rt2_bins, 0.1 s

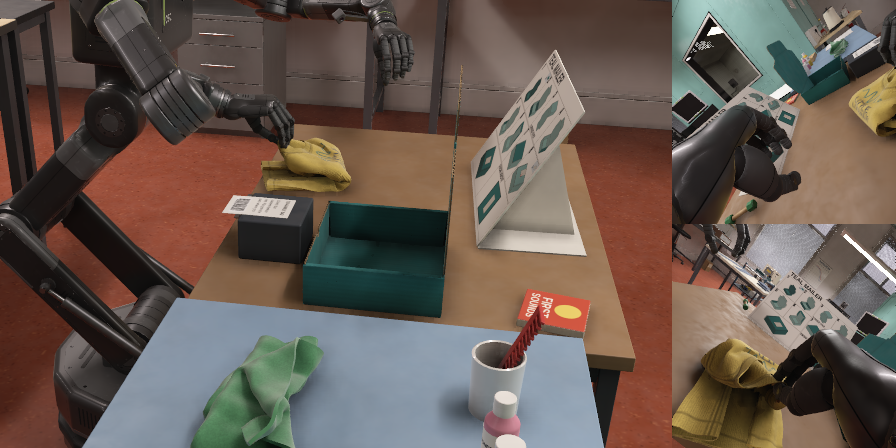R 330 -97 860, 52 12 -85, 82 19 53, 0, tips 14 41 123, 21 53 125, 4 53 124, -13 49 122, -28 51 109. L 515 170 932, 17 -47 -87, -29 82 -50, 30, tips 15 -24 125, 21 -69 125, 4 -69 125, -12 -69 121, -27 -72 110. Base. Camera 685 -1744 1468, -13 89 -43, 99 16 3

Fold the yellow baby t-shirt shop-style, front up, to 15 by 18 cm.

0 125 127 125 128 125 128 255 128 128 128 128 128 128 128 128 128 128 128 128 128 128 128 128 128 128 128 128 128 175 128 128 128 128 128 128 128 128 128 128 128 128 128 128 128 128 128 128
